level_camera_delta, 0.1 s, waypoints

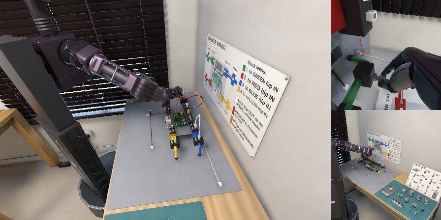R 76 535 859, 79 58 20, -13 -16 98, 1, tips 11 29 104, 13 49 106, 6 38 53, -9 36 47, -18 35 43. Base. Camera 646, -5 60 80, 100 8 0

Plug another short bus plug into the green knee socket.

R500501501494498499499t508521492i504478490m500500500r501499500l500500500 B500500500
